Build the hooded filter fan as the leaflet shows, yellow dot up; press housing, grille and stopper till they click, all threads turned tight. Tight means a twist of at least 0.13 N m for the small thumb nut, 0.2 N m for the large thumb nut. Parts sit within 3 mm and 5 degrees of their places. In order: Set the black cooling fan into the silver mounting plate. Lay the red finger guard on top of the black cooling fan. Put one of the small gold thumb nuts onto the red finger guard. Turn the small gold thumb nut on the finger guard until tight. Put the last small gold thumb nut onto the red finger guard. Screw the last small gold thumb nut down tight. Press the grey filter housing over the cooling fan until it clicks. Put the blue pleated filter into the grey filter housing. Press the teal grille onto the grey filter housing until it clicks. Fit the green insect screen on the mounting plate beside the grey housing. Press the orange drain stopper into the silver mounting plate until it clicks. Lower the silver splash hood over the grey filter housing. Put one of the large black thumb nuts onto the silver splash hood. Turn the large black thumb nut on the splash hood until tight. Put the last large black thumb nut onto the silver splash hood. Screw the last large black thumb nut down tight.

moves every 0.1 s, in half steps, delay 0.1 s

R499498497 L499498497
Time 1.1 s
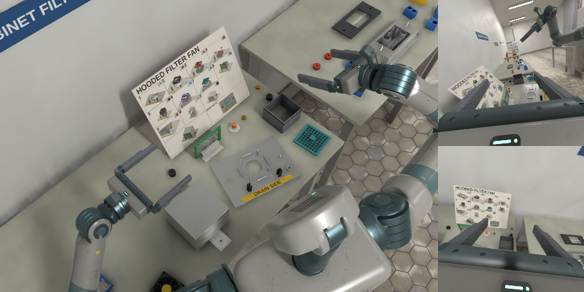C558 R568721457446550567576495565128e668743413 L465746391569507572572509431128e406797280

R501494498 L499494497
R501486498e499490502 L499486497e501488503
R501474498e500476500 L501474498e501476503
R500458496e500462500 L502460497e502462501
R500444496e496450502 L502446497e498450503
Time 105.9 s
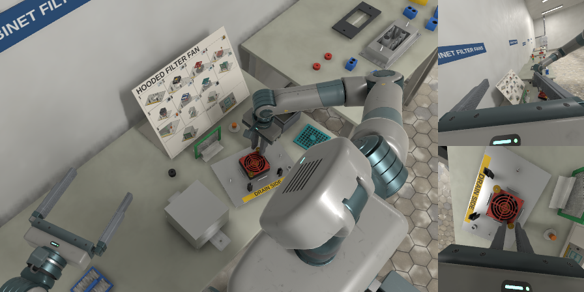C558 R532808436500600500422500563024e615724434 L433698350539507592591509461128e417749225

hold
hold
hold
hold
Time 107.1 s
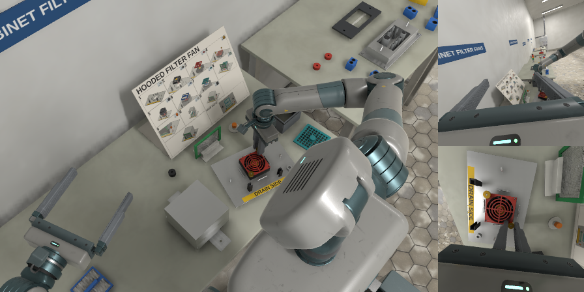C558 R532808436501600500462500592017e615725433 L433698350539507592591509461128e417749225

R500498500502656501500
R500498500502654501500
R500498500502654501500
R500498500502654501500
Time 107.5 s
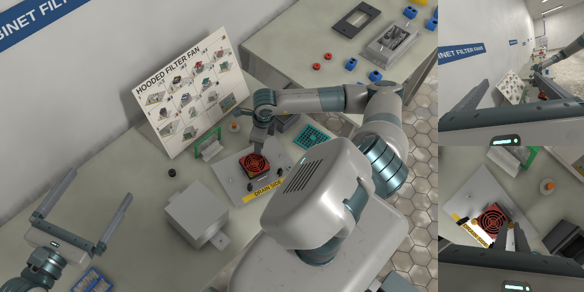C558 R532808436500600499543500590017e616730430 L433698350539507592591509461128e417749225

R500498500503656499500
R500498500503656499500
R500498500503640499500
R500498500502562501500
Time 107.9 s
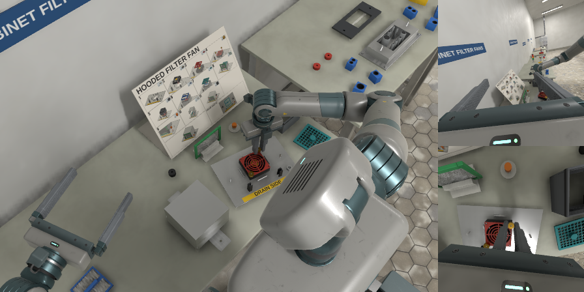C558 R532808436500600500596500529017e616736426 L433698350539507592591509461128e417749225

R500498500500472500510
R502498501500398500507
R501498498500362500500
R501498498500350500500
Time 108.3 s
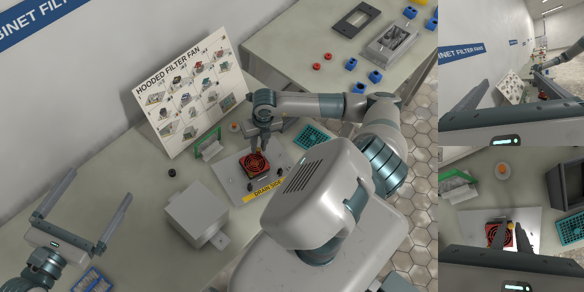C558 R532808437501600500593500537024e616737425 L433698350539507592591509461128e417749225

R501498498500346500500
R501498498500346500500
R503498499500346500500
R501498498499346502500
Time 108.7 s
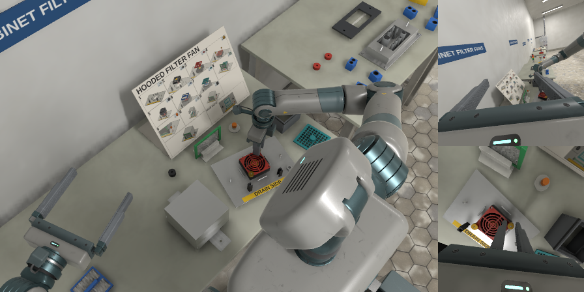C558 R532808437501600500535499594024e615731430 L433698350539507592591509461128e417749225

R501498498498344499500
R501498498498344499500
R501498498498344499500
R501498498500346500500
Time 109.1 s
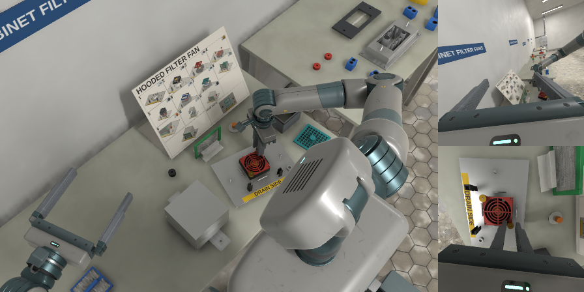C558 R532808437501600500454500589024e615726433 L433698350539507592591509461128e417749225

R503498499500360500500
R504498498500438500500
R501498498500528500489
R502498497500602500500
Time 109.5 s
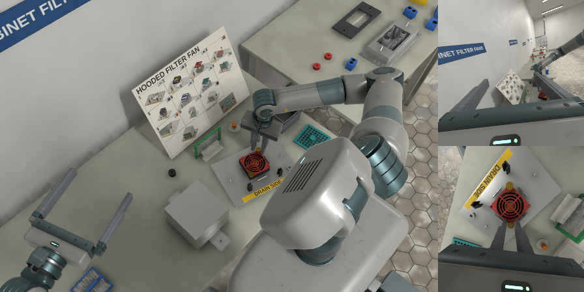C558 R532808437500600500411500546024e614722435 L433698350539507592591509461128e417749225

R499498497500638500500
R499498497500650500500
R499498497502654501496
R499498497502656501500
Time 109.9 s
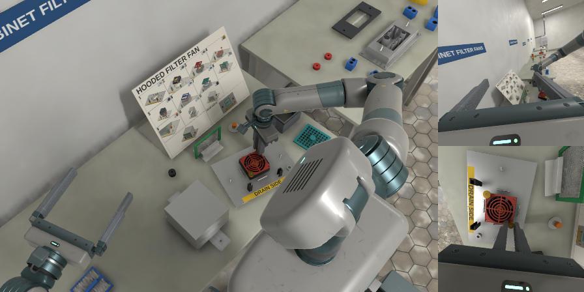C558 R532808437501600500462501592017e615725433 L433698350539507592591509461128e417749225

R498498499502656501500
R498498499502656501500
R500498500502654501500
R500498500502654501500
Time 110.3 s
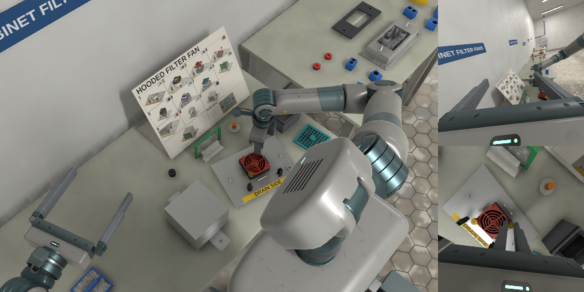C558 R532808436501600500534500594017e615730430 L433698350539507592591509461128e417749225

R500498500502656501500
R500498500502656501500
R500498500503640499500
R500498500502562501500
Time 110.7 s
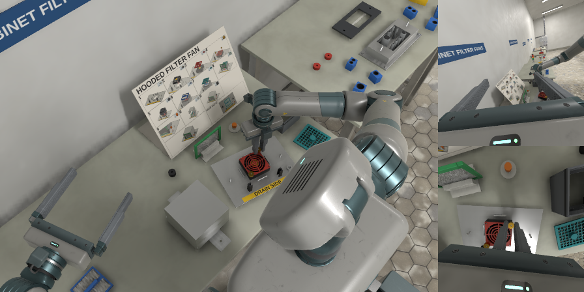C558 R532808436500600499596500529017e616736426 L433698350539507592591509461128e417749225

R502498501502472501510
R502498501500398500507
R502498501500362500500
R500498500500350500500
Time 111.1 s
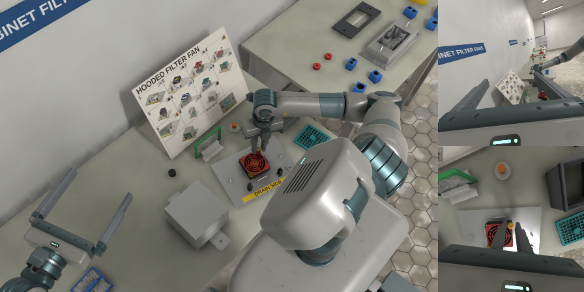C558 R532808436500600500593500538024e616736426 L433698350539507592591509461128e417749225

R501498498500346500500
R502498497500346500500
R502498497500346500500
R501498498500346500500
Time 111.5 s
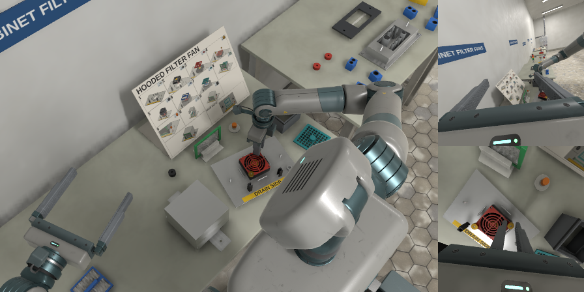C558 R532808437501600500535499594024e616730430 L433698350539507592591509461128e417749225

R501498498498344499500
R501498498498344499500
R501498498498344499500
R501498498499346502500
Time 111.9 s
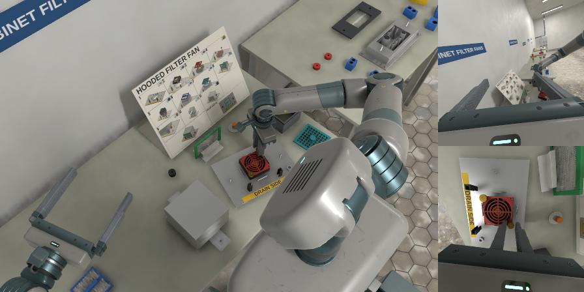C558 R532808437501600500454500589024e615726433 L433698350539507592591509461128e417749225

R501498498499354502500
R503498499500392500500
R501498498500436500500
hold
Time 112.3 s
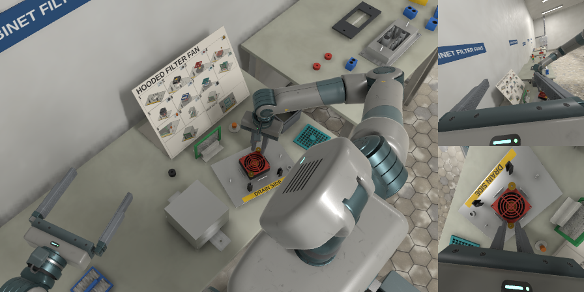C558 R532808437500600500409500541024e615722435 L433698350539507592591509461128e417749225

hold
hold
hold
R501498498500546500489
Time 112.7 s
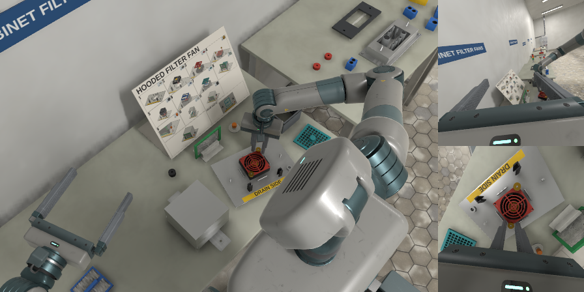C558 R532808437500600500404500529024e614721435 L433698350539507592591509461128e417749225

R501498498500594500500
R501498498500632500500
R501498498500648500500
R501498498500652500500
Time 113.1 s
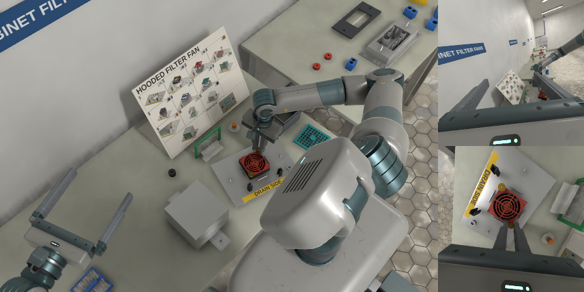C558 R532808437500600500428500569016e615723435 L433698350539507592591509461128e417749225

R501498498502656501500
R500498500502656501500
R500498500502656501500
R500498500502656501500
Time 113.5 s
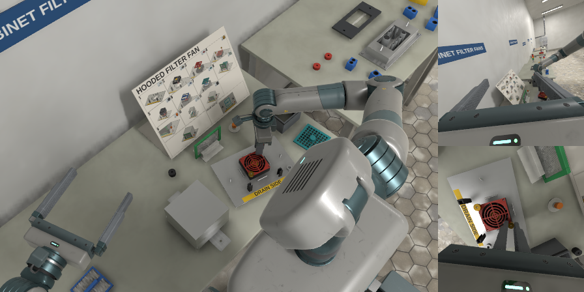C558 R532808436500600500492500600016e615727432 L433698350539507592591509461128e417749225

R500498500502656501500
R500498500500656500500
R500498500500654500500
R500498500500654500500
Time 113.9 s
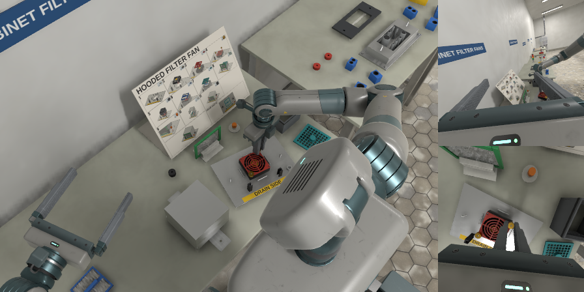C558 R532808436500600499576500565016e616732428 L433698350539507592591509461128e417749225

R500498500503640499500
R500498500503562499500
R500498500503472499510
R500498500500398500508
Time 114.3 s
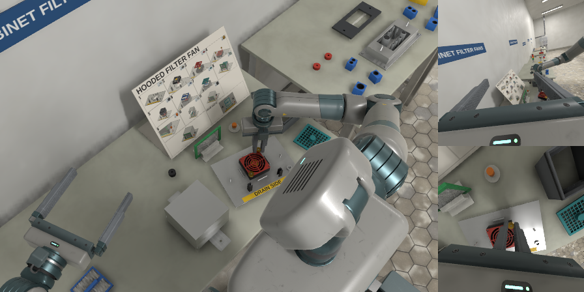C558 R532808436500600500600500509019e616738424 L433698350539507592591509461128e417749225

R501498498500362500500
R503498499500350500500
R503498499500346500500
R502498497500346500500
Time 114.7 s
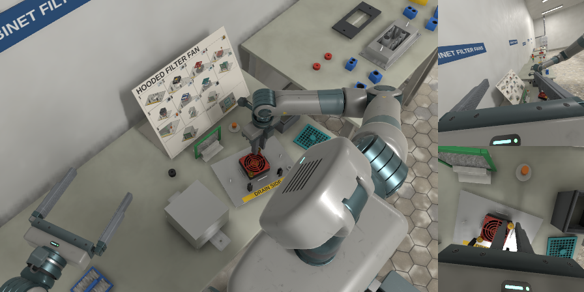C558 R532808437501600500570499571024e616733428 L433698350539507592591509461128e417749225

R502498497498346499500
R501498498498346499500
R503498499498344499500
R501498498497344501500
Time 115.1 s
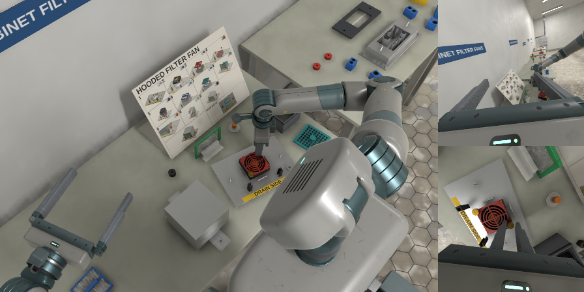C558 R532808437501600500495500600024e615728432 L433698350539507592591509461128e417749225

R502498497497344501500
R501498498499346502500
R503498499500360500500
R501498498500438500500
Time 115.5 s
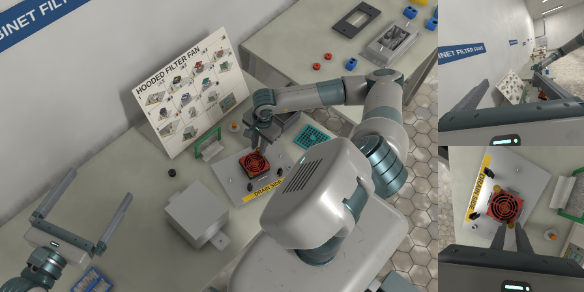C558 R532808437500600500422500563024e615723434 L433698350539507592591509461128e417749225

R501498498500528500489
R501498498500602500500
R501498498500638500500
R501498498500650500500
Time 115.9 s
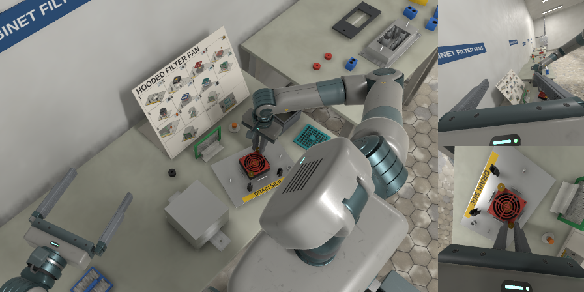C558 R532808437501600500428500570017e615723435 L433698350539507592591509461128e417749225

R501498498502654501495
R501498498502656501500
R500498500502656501500
R500498500502656501500
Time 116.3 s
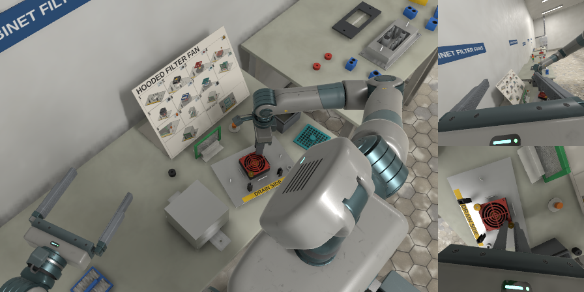C558 R532808436500600500503500600017e615727432 L433698350539507592591509461128e417749225

R500498500502654501500
R500498500502654501500
R500498500501656498500
R501498498500656500500
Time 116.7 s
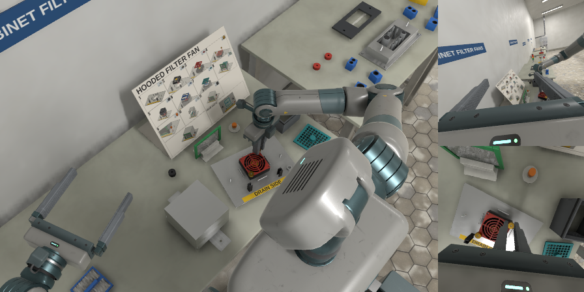C558 R532808436500600500576500565016e616732429 L433698350539507592591509461128e417749225

R501498498500646500500
R501498498500500500500
hold
hold
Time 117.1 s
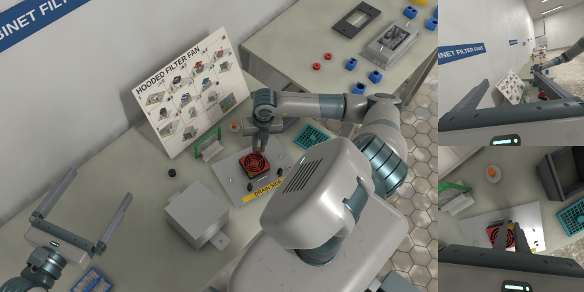C558 R532808437500600500599500515017e616738425 L433698350539507592591509461128e417749225

hold
hold
R501498498500496500490
R501498498500508500500
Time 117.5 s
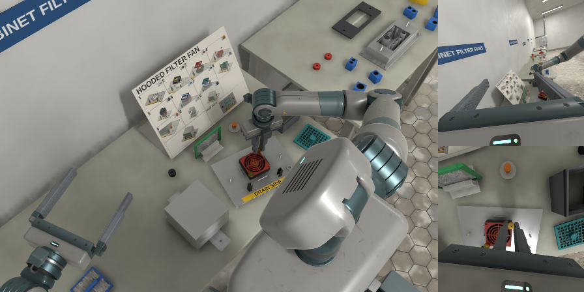C558 R532808436501600500593500538016e616735427 L433698350539507592591509461128e417749225

R501498498500520500500
R501498498500530500500
R501498498500534500500
R501498498500536500500
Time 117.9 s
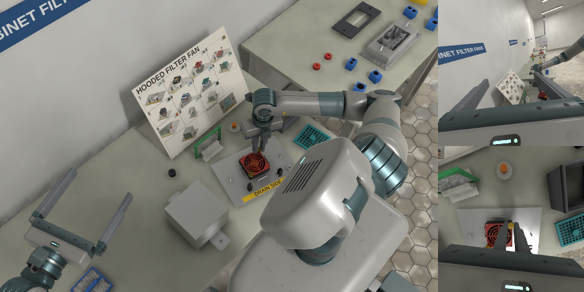C558 R532808436501600499596500529016e616736426 L433698350539507592591509461128e417749225

R501498498502536501500
R501498498502532501500
R501498498500498500500
hold
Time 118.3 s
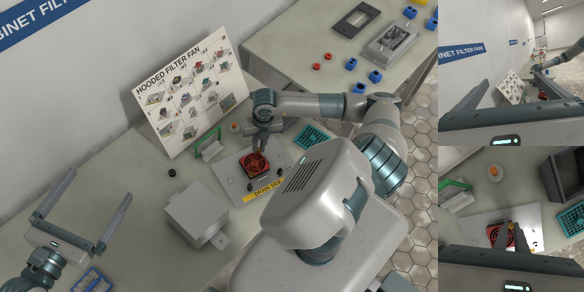C558 R532808436500600500599500513016e616737425 L433698350539507592591509461128e417749225

hold
hold
hold
R501498498500498500511
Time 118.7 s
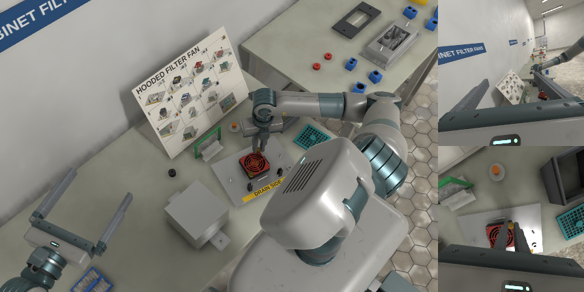C558 R532808436501600499598500518016e616737425 L433698350539507592591509461128e417749225

hold
R501496498500498500500
R503468499
R502432504502498501500
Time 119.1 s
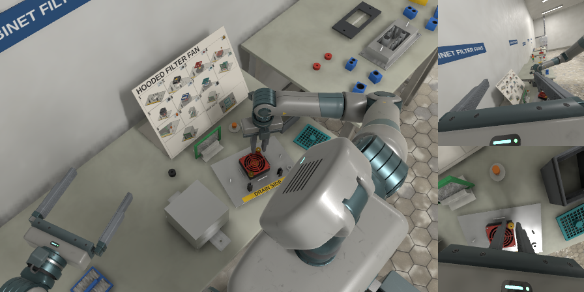C558 R532807436501600499598500519027e615737426 L433698350539507592591509461128e417749225

R510414534516488505500
R520416569536474510540
R526438601554460515540
R528458614562452520540
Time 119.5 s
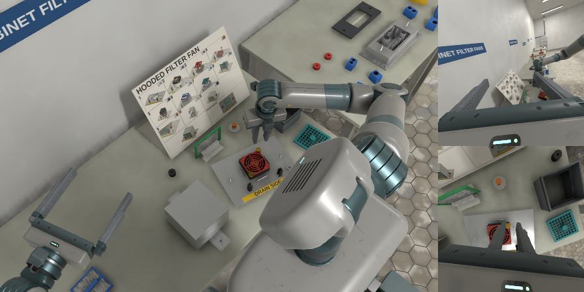C558 R533796443497600510597500526044e618731428 L433699350539507592591509461128e418749225

R526470617565448527540
R523476615565448531540
R517478601555452532527
R515480581546460529500
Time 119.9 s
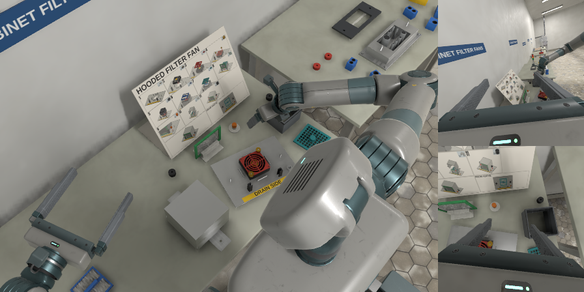C558 R537791461477589539586500550123e633716427 L433698350539507592591509461128e418749225

R512482567536468526500
R511484560530472524500
R516486551524478519500e529460487
R530488543515484514500e525468485
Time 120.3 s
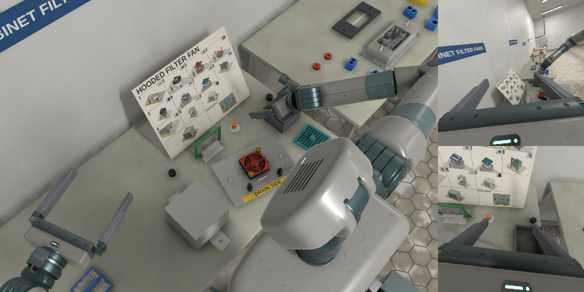C558 R539789473457576549576500565126e642703425 L433698350539507592591509461128e417749225

R543492534e526472483
R549492531e524466486
R552492530503498502500e520466489
R547492518e521478484
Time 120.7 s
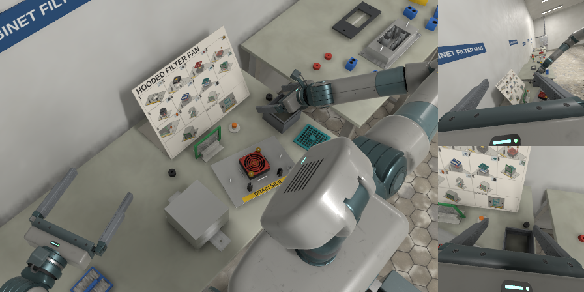C558 R544788478451571550572500569126e647697423 L433698350539507592591509461128e417749225

R544494500e526490476
R540496484e532504465
R540496475e538514455
R541496470e539522449
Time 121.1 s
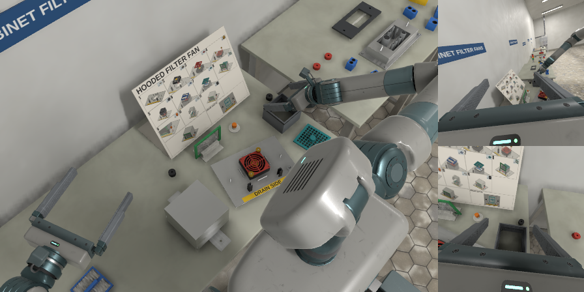C558 R550787480450571551572500570126e650694419 L433698351539507592591509461128e417749225

R539496469e538524448
R538498471e539522446
R535502472e533526448
R532518477e527536451
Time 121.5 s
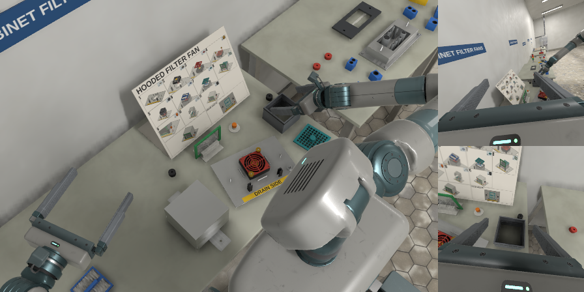C558 R557787476451571551572500570126e657697411 L433698350539507592591509461128e417749225

R526536480e516550456
R516534489e508544470
R507522492e502528485
Re500510496
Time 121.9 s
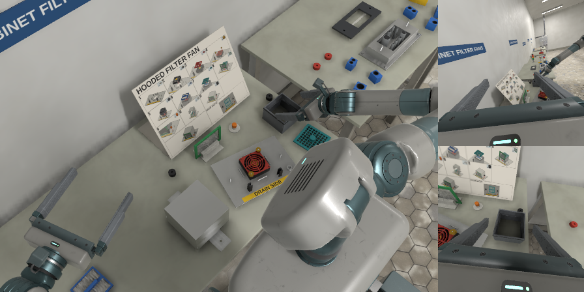C558 R561792473451570551572500570126e660704404 L433698350539507592591509461128e417749225

R500502496
hold
hold
R495516504500502500500e491528499
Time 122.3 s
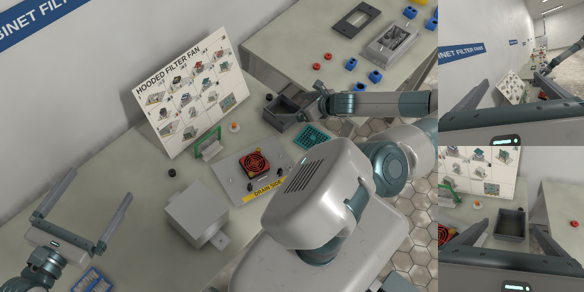C558 R561793473451571551572500570126e660705403 L433698351539507592591509461128e417749225

R489536515e484554495
R481552521500504500500e474576496
R475554527e467582497
R473554526e464582498
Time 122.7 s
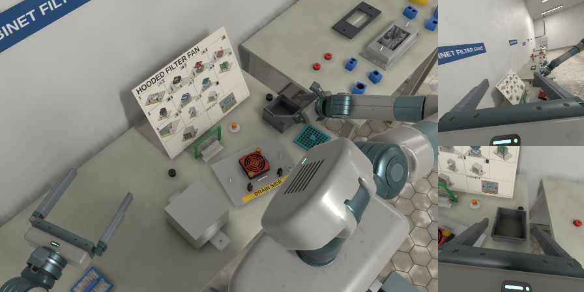C558 R559798475451571552573500569126e659711403 L433698350539507592591509461128e417749225

R473550526e464578495
R477542519e468566495
R483530513e474552494
R489516507e483532497
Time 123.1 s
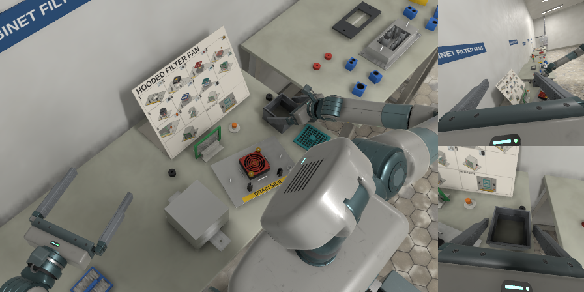C558 R555806480452571552573500568126e653724402 L433698351539507592591509461128e417749225

Re489518498
hold
hold
hold
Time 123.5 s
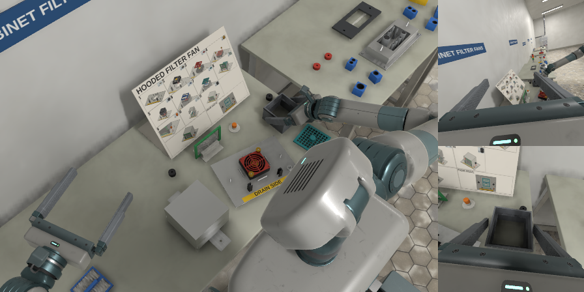C558 R554808480452571552573500568126e651728401 L433698350539507592591509461128e417749225

R501498498500500500465
hold
hold
hold
hold
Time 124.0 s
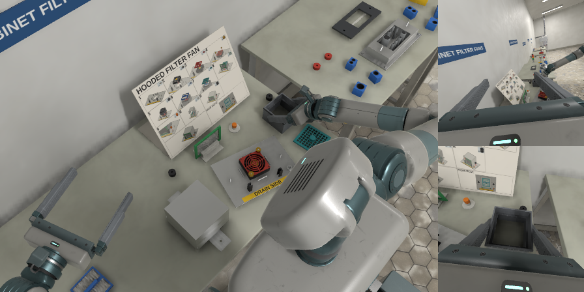C558 R554808480452571552573500568101e651728401 L433698350539507592591509461128e417749225

hold
R490458501500494500500
R475418504500488500500
R443380511500472500500e498386582
R414370512500458500500e476356611
R399374510500448500500e460358616
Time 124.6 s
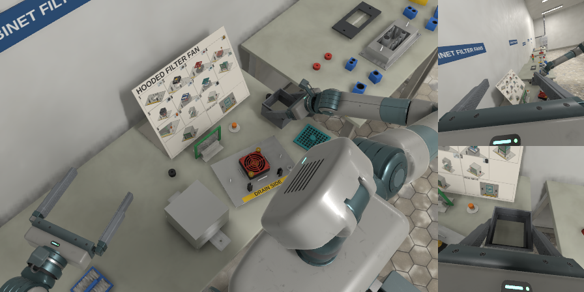C558 R551799481449571549569500572101e652720406 L433698351539507592591509461128e417749225

R399384506500446500500e456386595
R407396489500444500500e461436563
R413412442500436500500e473462538
R423434390499426502500e483482520
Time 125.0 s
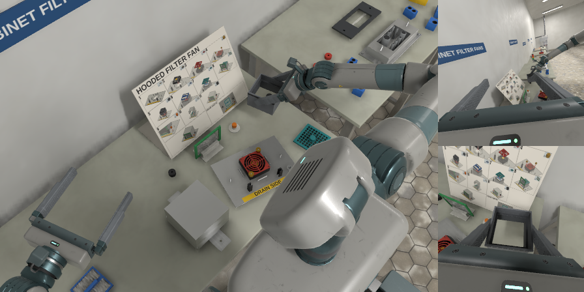C558 R537783483439571535550500587101e646701422 L433699351539507592591509461128e417749225

R444468342499418502500e496492507
R467500316501416503500e503510495
R484526303501416503500e506532485
R492542300499420502500
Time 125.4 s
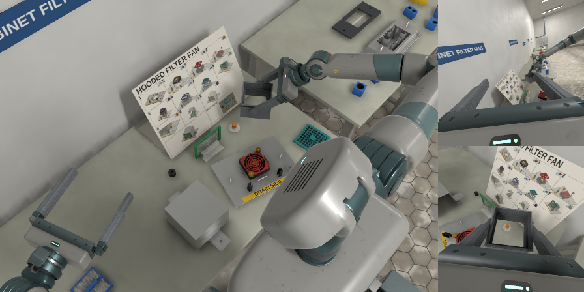C558 R525775464430572506508500600101e644698424 L433698350539507592591509461128e417749225

R498556306499426502500
R500570322497434501500
R502582362497448501500
R501580408497464501500
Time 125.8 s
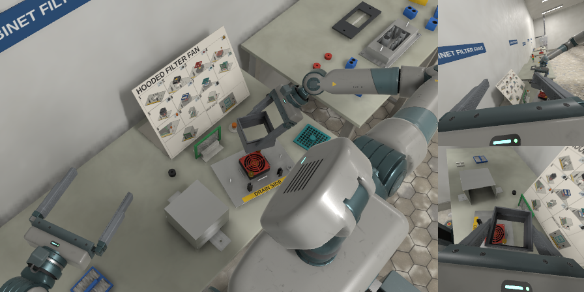C558 R525783434433571477468500595101e645707421 L433698350539507592591509461128e417749225

R502558450500480500500
hold
R501512491
hold
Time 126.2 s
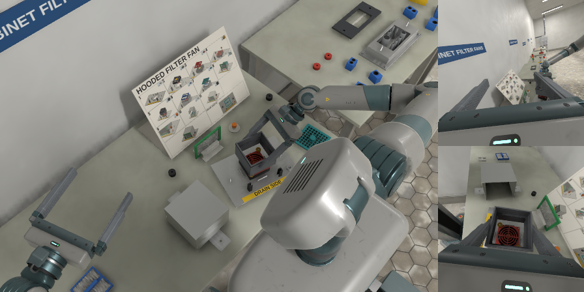C558 R525793423438571467453500588101e643718418 L433698351539507592591509461128e417749225

hold
hold
hold
R501502498
R501508498
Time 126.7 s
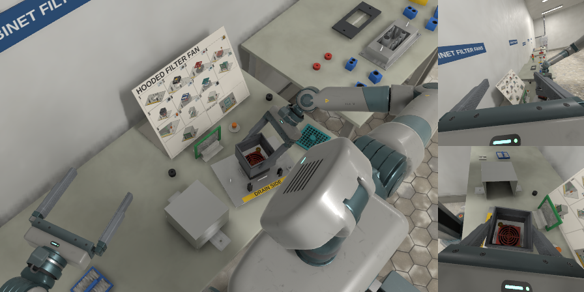C558 R525794422438571467453500588101e642719418 L433698350539507592591509461128e417749225

R501512498
R501512498
R501512498
R501514498
